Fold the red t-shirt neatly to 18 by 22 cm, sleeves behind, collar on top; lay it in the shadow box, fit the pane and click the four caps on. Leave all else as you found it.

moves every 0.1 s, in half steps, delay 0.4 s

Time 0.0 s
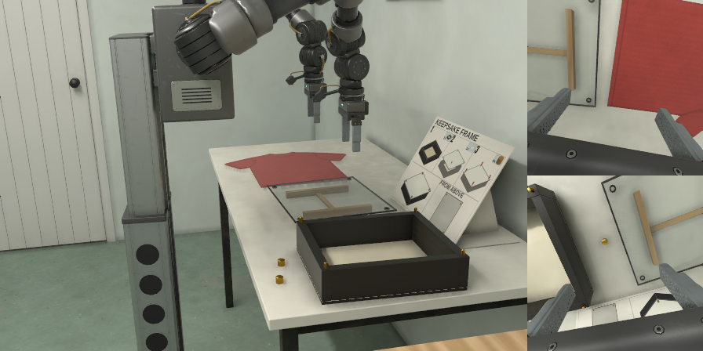C517 R561598638500600500491500600110e552483595 L544601744500600500491500600110e507490772

hold
E508499
E530495
E561490
E595484
E624479
E645476
E654474
E652475
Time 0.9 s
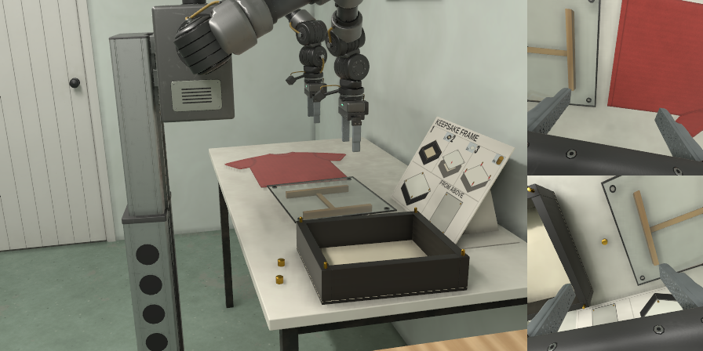C517 R561598638500600500491500600110e552483595 L544601744500600500491500600110e507490772

E637477
E612481
E577487
hold
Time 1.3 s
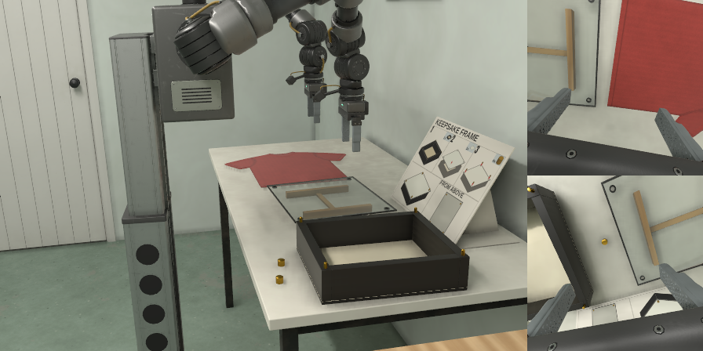C517 R561598638500600500491500600110e552483595 L544601744500600500491500600110e507490772

hold
hold
hold
hold
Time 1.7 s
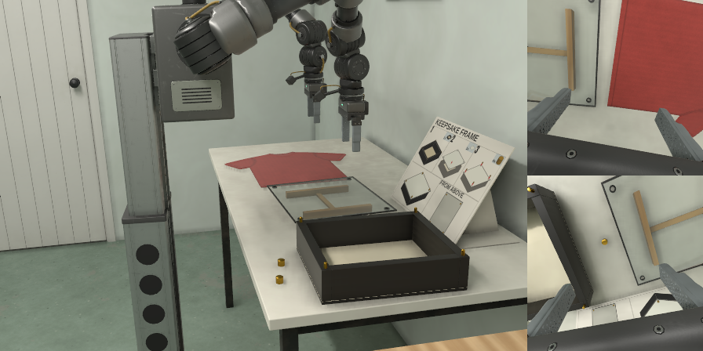C517 R561598638500600500491500600110e552483595 L544601744500600500491500600110e507490772

hold
hold
E495501
E475505
E443511
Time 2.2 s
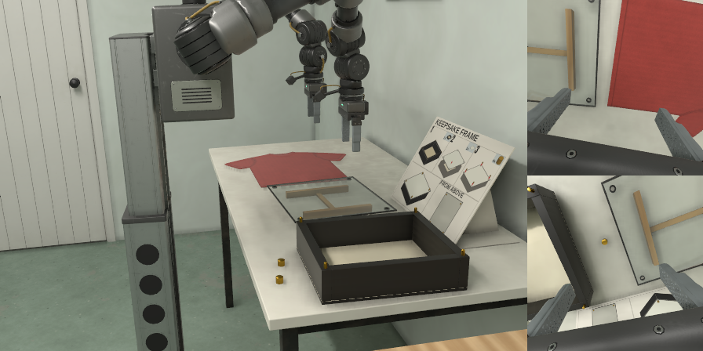C517 R561598638500600500491500600110e552483595 L544601744500600500491500600110e507490772

E408517
E378523
E360526
E355528
E364526
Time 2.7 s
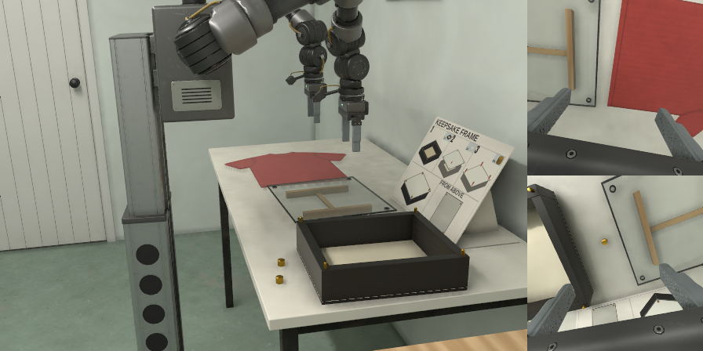C517 R561598638500600500491500600110e552483595 L544601744500600500491500600110e507490772

E386522
E419515
hold
hold
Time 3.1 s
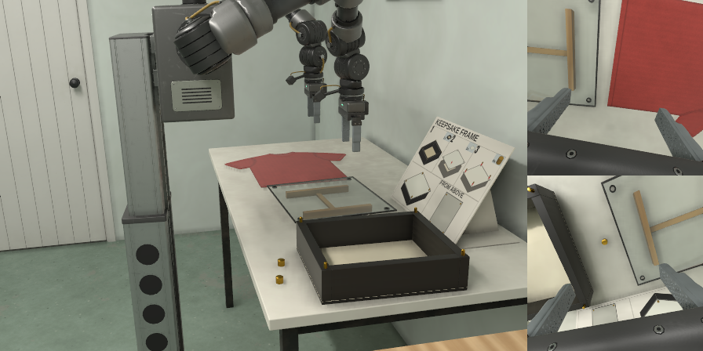C517 R561598638500600500491500600110e552483595 L544601744500600500491500600110e507490772

hold
hold
hold
hold
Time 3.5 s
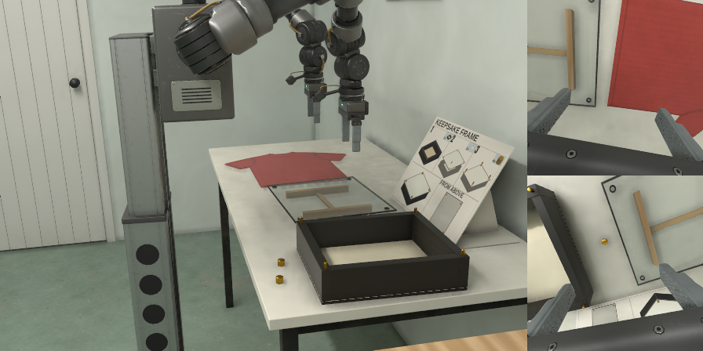C517 R561598638500600500491500600110e552483595 L544601744500600500491500600110e507490772

hold
B498500500
B491500500
B480500500
B468500499
B459500499
B449500499
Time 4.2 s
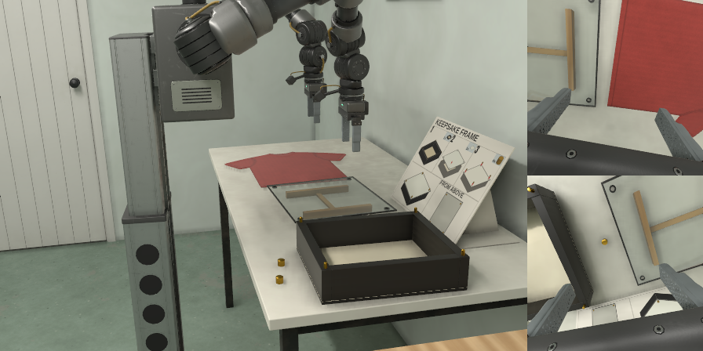C517 R561598638500600500491500600110e552483595 L544601744500600500491500600110e507490772

B441500499
B436500499
B432500499
B430500499
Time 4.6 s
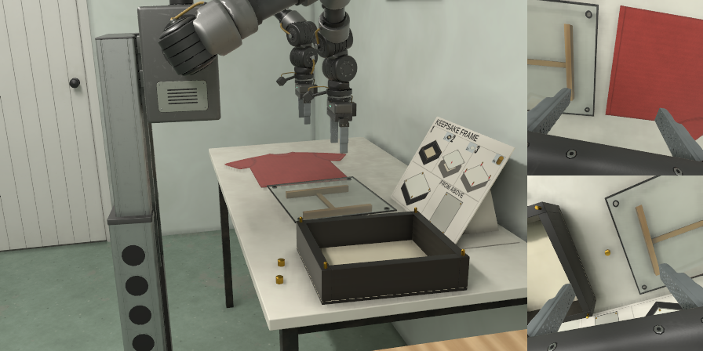C517 R550599636500600500491500600110e541483593 L533601743500600500491500600110e496490771

B430500499
B433500499
B437500499
B443500498
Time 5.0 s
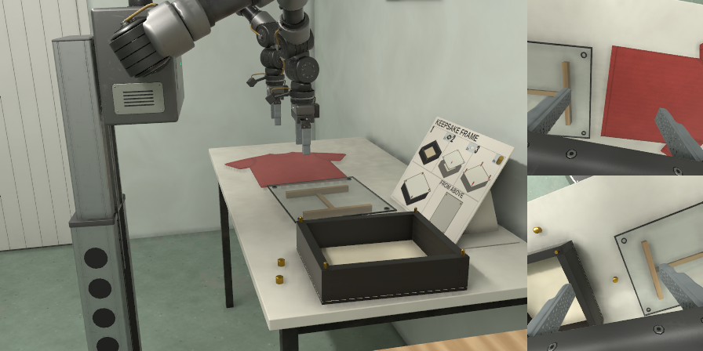C517 R520599633500600500491500600110e507483590 L504601740500600500491500600110e463490768

B451500499
B460500499
B470500500
B481500500
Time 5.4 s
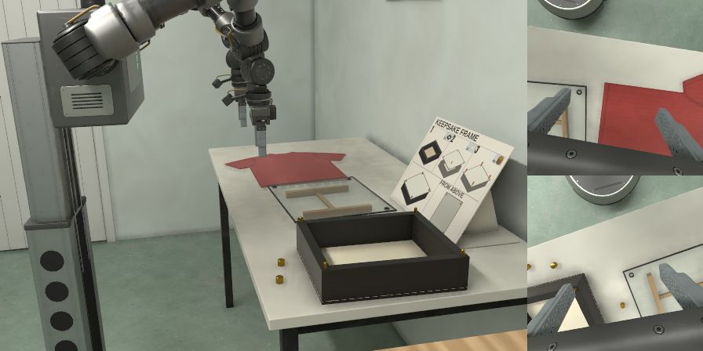C517 R495598631500600500492500600110e487483588 L479600738500600500491500600110e443490766

hold
hold
hold
hold
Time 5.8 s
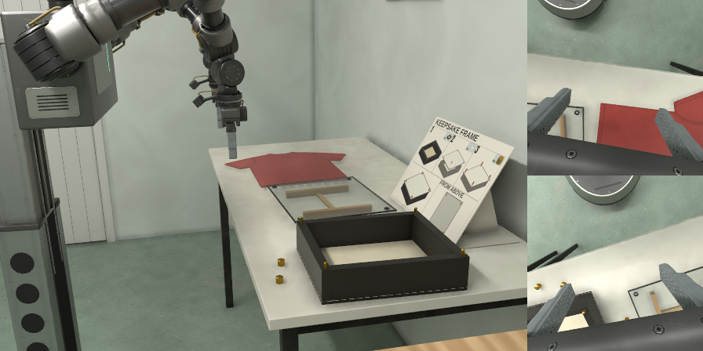C517 R476598629500600500492500600110e468483586 L461600736500600500492500600110e424490764

hold
hold
hold
hold
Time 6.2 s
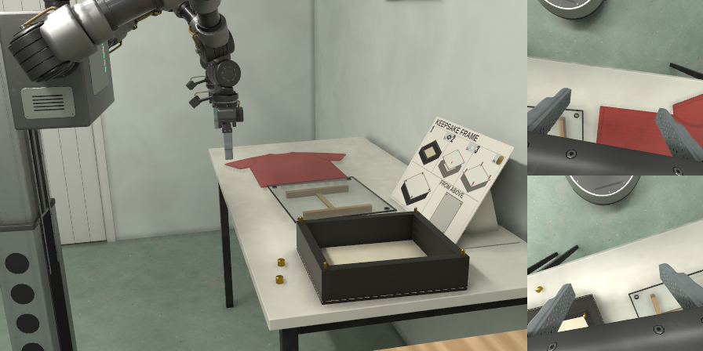C517 R477599629500600500492500600110e467483586 L461601736500600500492500600110e424490764

hold
hold
hold
hold
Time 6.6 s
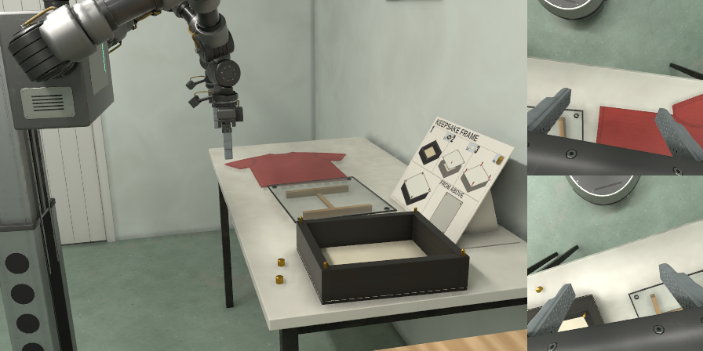C517 R476598629500600500492500600110e467483586 L460600736500600500492500600110e424490764

B500500504
B500500511
B500500520
B500500528
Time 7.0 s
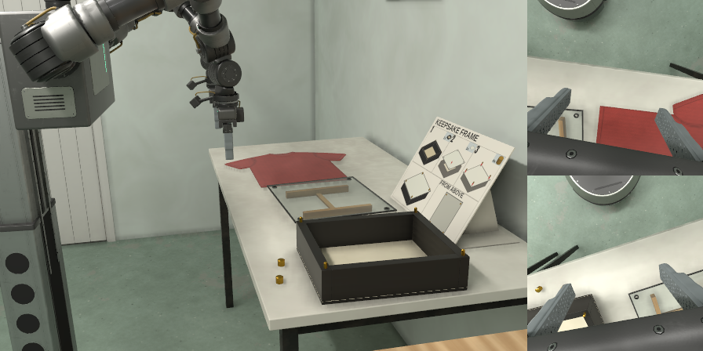C517 R476598629500600500492500600110e467483586 L461601736500600500492500600110e424490764

L497500503 B500500536
B500500543
B500500549
R499500502 L498500499 B500500555
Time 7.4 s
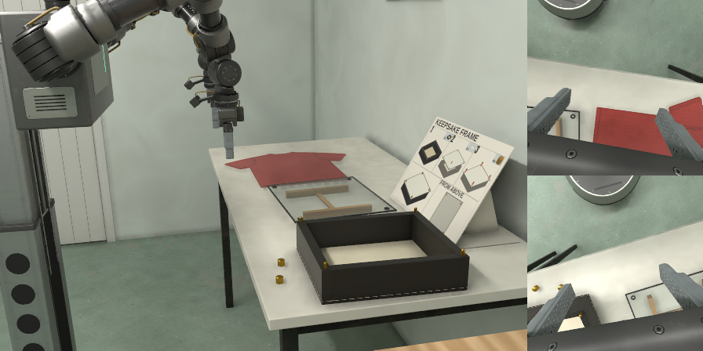C517 R476598632500600500489500599110e468483589 L458601738500600500489500599110e420490766

L498500499 B500500562
L497500501 B500500568
B500500572
R497498501 B500500576
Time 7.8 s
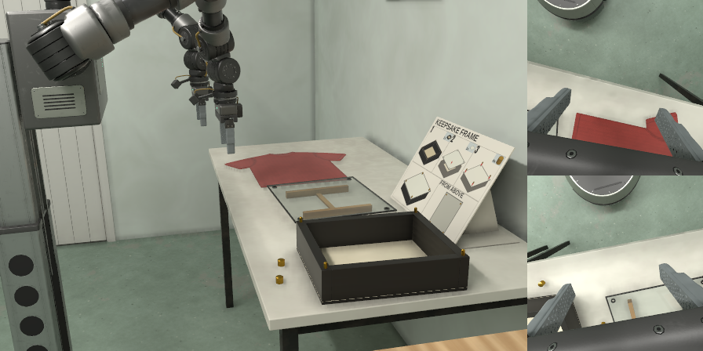C517 R474598646500600500477500597110e472483602 L443601749500600500477500597110e403490772

B500500581
L498498499 B500500583
R498500499 B500500585
B500500588
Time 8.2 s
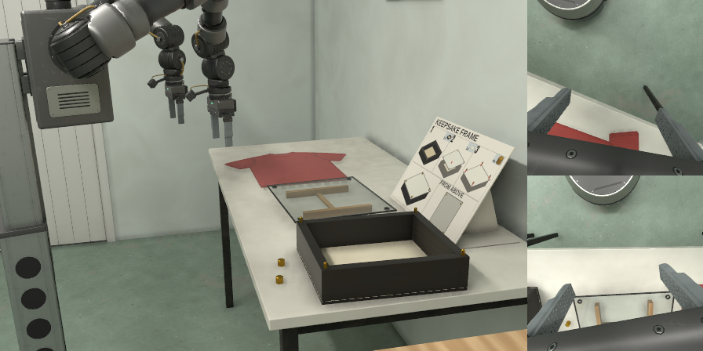C517 R468599667500600500460500591110e474483623 L418601762500600500460500591110e374490777

L499500499 B500500588
B500500588
B500500587
B500500588
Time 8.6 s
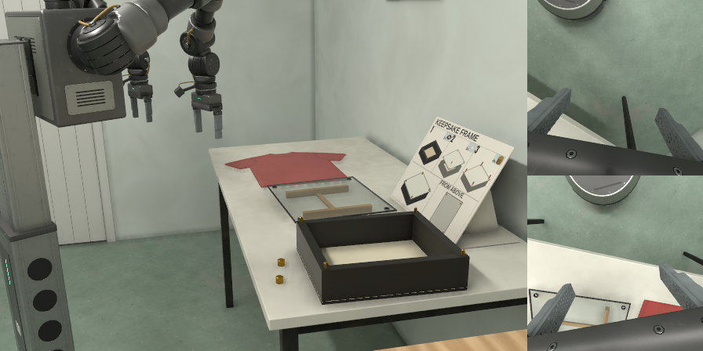C517 R455598691500600500439500579110e471483650 L383601772500600500439500579110e337490776

B500500585
B500500581
B500500578
B500500575
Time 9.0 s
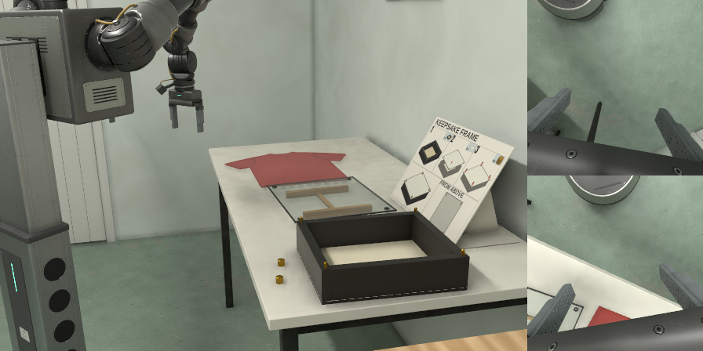C517 R432599714500600500419500559110e457483683 L341601772500600500419500559110e291490760

B500500570
B500500563
B500500557
B500500551
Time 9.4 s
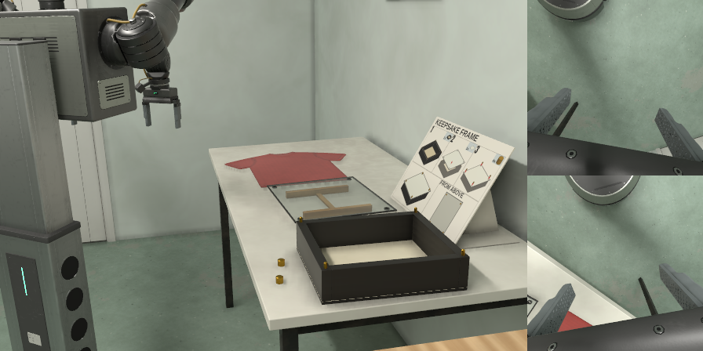C517 R412598727500600500409500541110e446483698 L311601764500600500409500541110e269490746

L504498502 B500500545
B500500537
R504500500 B500500530
L502500500 B500500522
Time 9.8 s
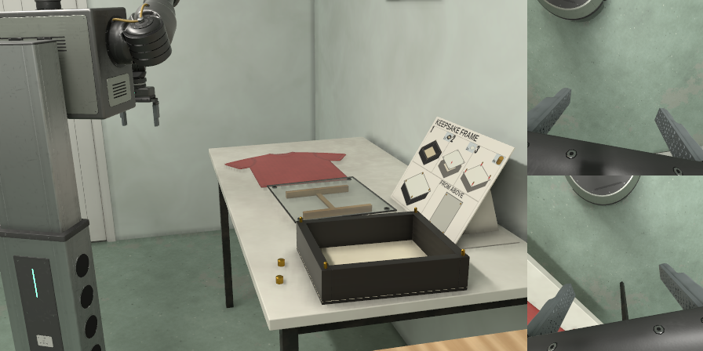C517 R392598734500600500403500524110e430483712 L286601752500600500403500523110e247490727

B500500514
L504500500 B501500506
B505500501
R502500500 B515500500
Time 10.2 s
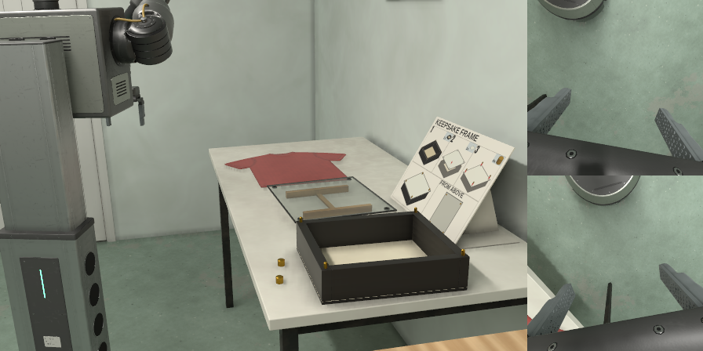C517 R380598737500600500401500512110e420483720 L272601743500600500401500512110e237490713

B528500500
B540500500
B549500500
R502504508 B558500500
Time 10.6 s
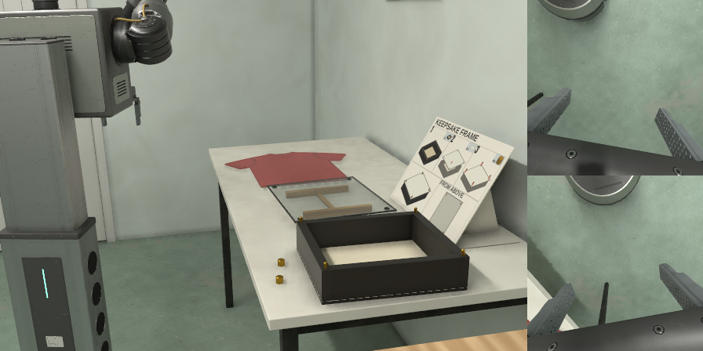C517 R377598738500600500400500510110e418483722 L269601741500600500400500510110e235490711

B564500501
B567500501
B568500501
L500500502 B566500501
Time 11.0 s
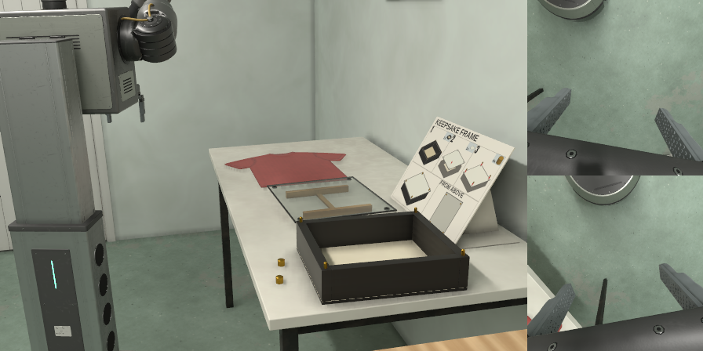C517 R378598752500600500400500510110e419483737 L271601756500600500400500510110e236490726

B564500501
B557500501
B548500500
B538500500
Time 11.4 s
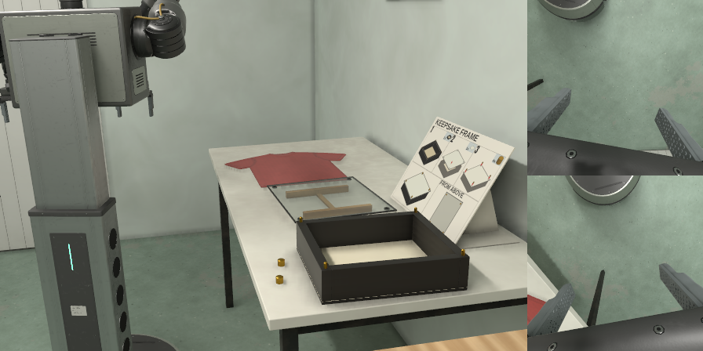C517 R381598783500600500400500510110e422483771 L273601787500600500400500509110e239490759

B527500500
B514500500
B505500498
B504500492
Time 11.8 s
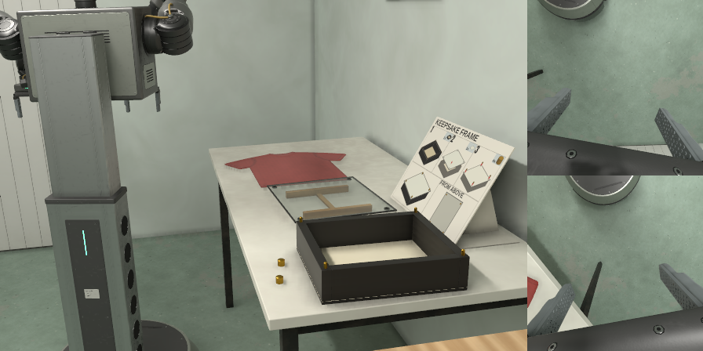C517 R383599804500600500400500509110e424483787 L275601808500600500400500509110e241490776

B507500483
B512500474
R506504508 L506502508 B516500466
L506502508 B520499458
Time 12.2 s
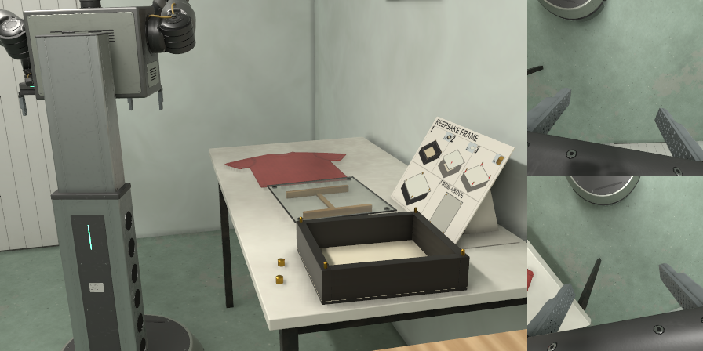C517 R384599812500600500400500509110e424483795 L276601815500600500400500509110e242490784

B523499450
B527499444
B530498439
R502500500 B533498431
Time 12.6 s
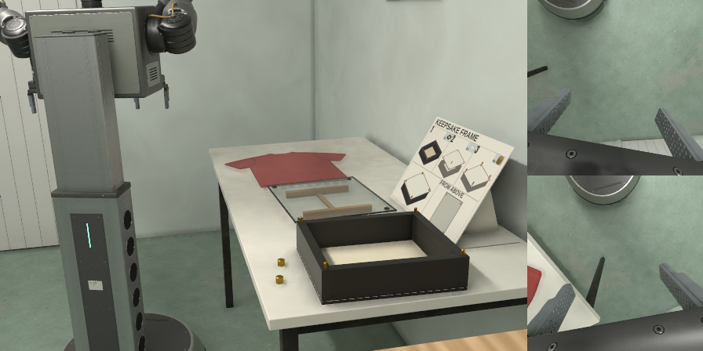C517 R391598814500600500401500516110e431483796 L284601824500600500401500516110e248490796

L505500505 B535498427
B537497424
L504498499 B540497417
B541497416
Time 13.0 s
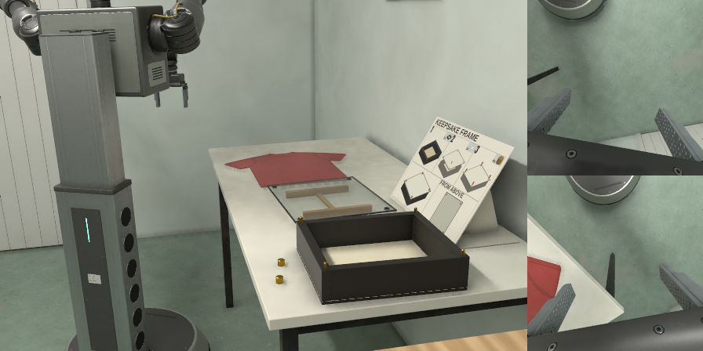C517 R415598820500600500406500534110e453483794 L311601850500600500406500534110e274490833

B542497416
R501500497 B543496412
B542496413
B541496414
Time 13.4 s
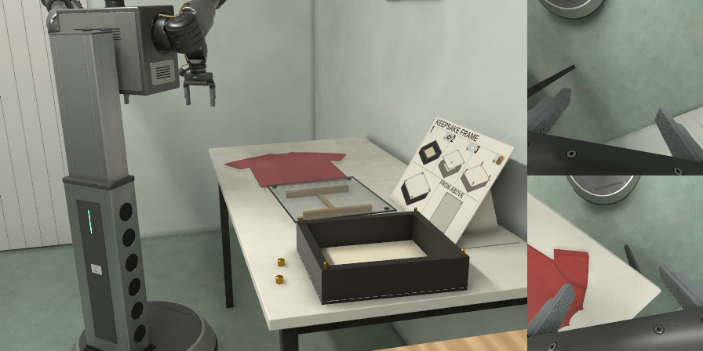C517 R441598822500600500414500552110e471483790 L345601872500600500414500552110e301490859

B541496416
B541497418
R500498497 B539497422
B536497425
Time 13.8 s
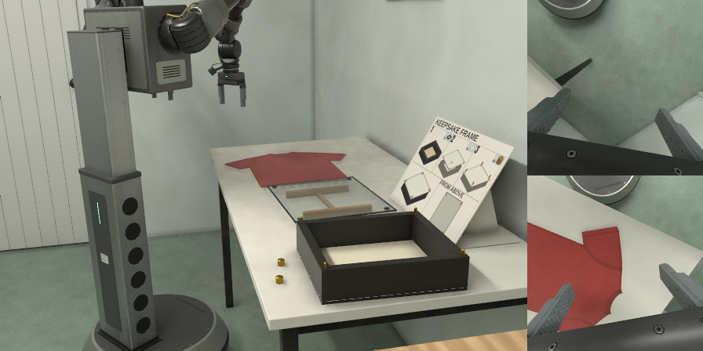C517 R477599817500600500432500573110e500483775 L399601891500600500432500573110e359490893

B534497429
B532497435
B528498443
L496498500 B525498449
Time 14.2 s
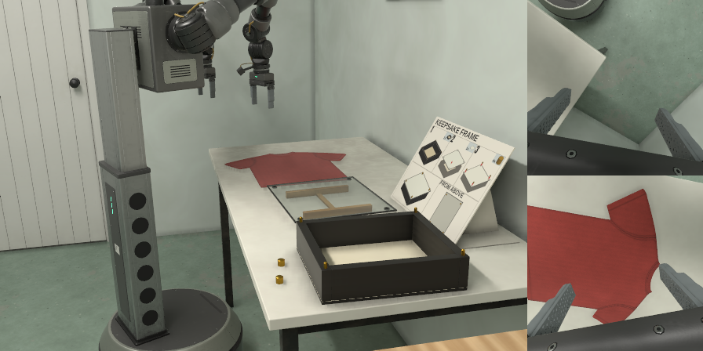C517 R506599804500600500451500587110e517483759 L447601895500600500451500587110e408490906

B522498457
R495498502 B518499462
B514499471
L496500500 B510499478
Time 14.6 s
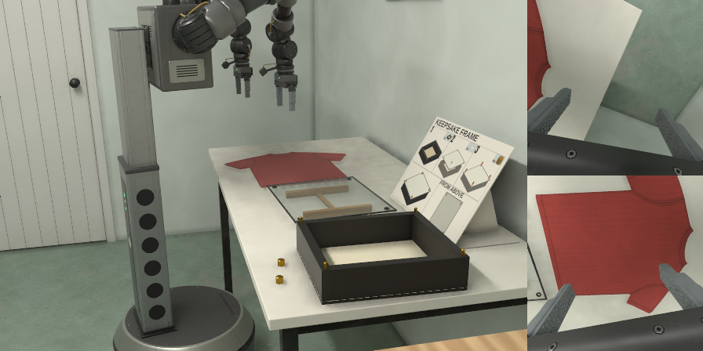C517 R526599789500600500468500595110e528483744 L485601889500600500468500595110e446489908

R497498501 B506499486
hold
hold
R495498502
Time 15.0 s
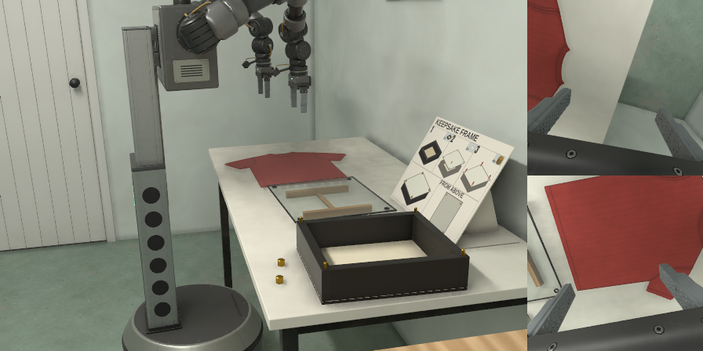C517 R535599780500600500477500597110e533483736 L504601884500600500477500597110e465490906

hold
hold
hold
R501500498
